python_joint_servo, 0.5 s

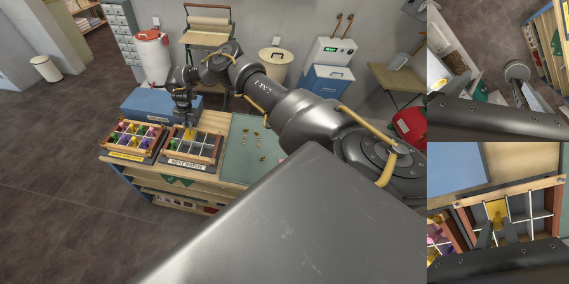R joints 88 16 -125 54 -59 18 2, 648 -272 988, 0 0 -100, -75 -66 0, 24. L joints -15 134 20 108 -74 39 127, 414 481 1358, 0 0 -100, 0 -100 0, 110. Torso joints 919. Base. Head -36 53. Camera 110 -43 1607, 49 -36 -80, -59 -81 0
right.servo_j([1.537, 0.288, -2.183, 0.946, -1.024, 0.320, 0.043])
right.gripper.move(0.024)
left.servo_j([-0.262, 2.334, 0.345, 1.885, -1.291, 0.685, 2.225])
left.gripper.move(0.110)
torso.move(0.919)
base.move(0.000, 0.000, 0.000)
head.move(-0.631, 0.921)

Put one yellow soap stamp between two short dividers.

right.servo_j([1.484, 0.265, -2.195, 0.878, -0.990, 0.324, 0.022])
right.gripper.move(0.018)
left.servo_j([-0.261, 2.334, 0.345, 1.887, -1.291, 0.685, 2.225])
